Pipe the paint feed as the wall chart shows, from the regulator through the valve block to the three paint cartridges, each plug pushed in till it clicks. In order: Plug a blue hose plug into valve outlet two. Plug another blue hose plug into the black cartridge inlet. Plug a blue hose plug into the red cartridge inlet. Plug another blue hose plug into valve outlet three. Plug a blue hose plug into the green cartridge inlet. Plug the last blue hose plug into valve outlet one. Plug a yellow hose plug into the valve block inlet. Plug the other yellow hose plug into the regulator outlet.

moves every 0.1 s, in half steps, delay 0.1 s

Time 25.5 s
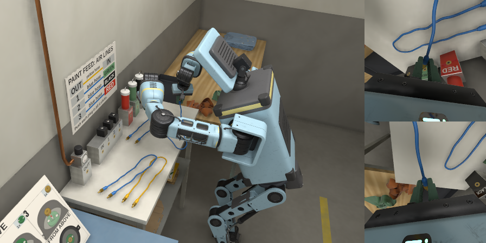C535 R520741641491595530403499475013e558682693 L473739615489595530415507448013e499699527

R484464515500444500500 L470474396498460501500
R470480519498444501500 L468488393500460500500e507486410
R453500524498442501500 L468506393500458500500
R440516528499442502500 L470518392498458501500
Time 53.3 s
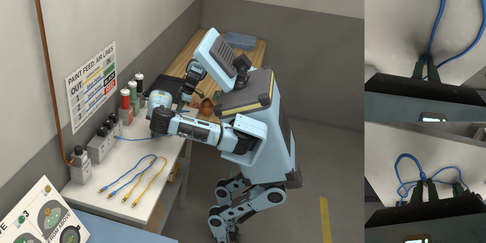C535 R518747623470595492512495401013e561690700 L487764588488595472591500458012e499695528

L500494500e502488499
L499476498
R496496501500502500500 L497456497500504500500
R490486503500504500500 L486436489500514500500
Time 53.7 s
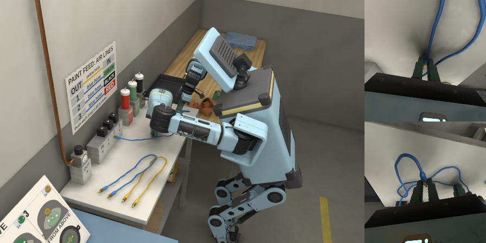C535 R518747623470595492512495401013e561690700 L487760587487595472591500458012e499693528

R482474503500506500500 L475426478500524500500
R472462504500510500500 L463422467500538500500
R461456503500514500500 L457426459500550500500e509458439
R454458501501516502500 L454436457500554500500
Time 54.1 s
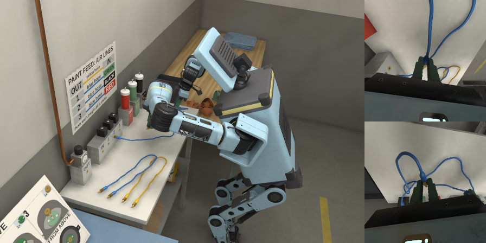C535 R513740624470595493506495400013e560688699 L481744582481595476579501438012e500686520

R449466498501516502500 L457448460500556500500
R444478494500516500500e476482469 L461462468502556501500
R440490488500516500500 L467478474502556501500
R437504479500516500500 L472496481502556499500
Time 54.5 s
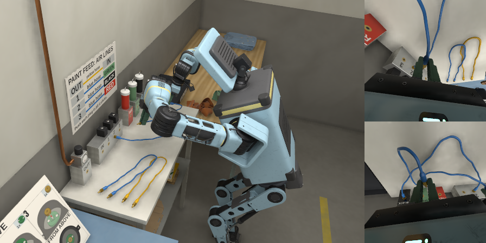C535 R502734623469595497494495400013e556684693 L472734574471595488547503412012e503681506

R436520473500516500500 L476514490502556499500
R432532466501514502500 L477530499502556499500e502522464
R430542460501514502500 L478542502502556499500
R433550455501514502500 L479552508502554499500
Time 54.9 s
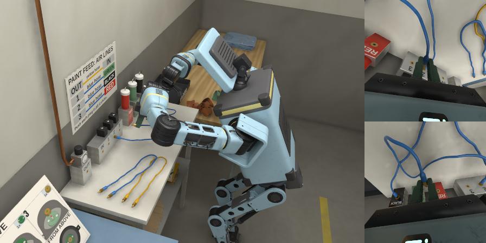C535 R486740616470595501481495402013e545687678 L466739572469595504502504400012e503687496

R433552457499514502500 L479556513502550499500
R438544472499510502500e470524446 L469548515502536499500
R446534493e480516462 L460534514500520500500
R459522504501502502500 L466522512500508500500
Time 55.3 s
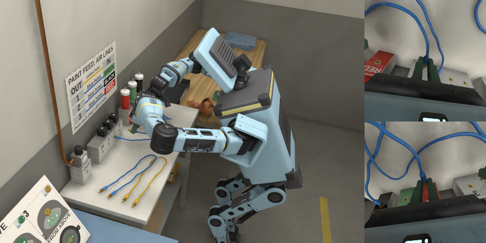C535 R474749609469595504474495404013e539692668 L460749574471595512476505403012e502693494

R473516506 L478514509
R486504502 L487504506
R496502501 L496502501500500500500
L500500500500502500500
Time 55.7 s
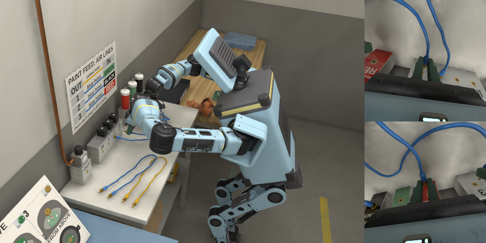C535 R469752610469595504473495404013e537694665 L456751576471595513474505404012e501696497

hold
hold
hold
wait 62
R499506498500492500500
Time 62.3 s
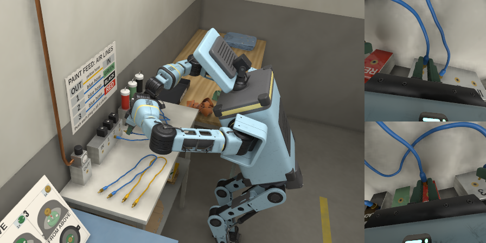C535 R469752610469595504473495404013e537694665 L456751576471595513473505404012e501696497

R501512496502482499500
R501518496502476499500
R501520496504472499500
R501522496504470499500
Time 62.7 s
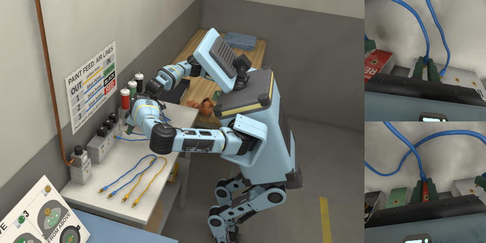C535 R469755609469595501486496401013e537696665 L456751576471595513473505404012e501696497

R500524494504470499500
R500524494502472501500
R503526495502474501500
R503528497502480499500
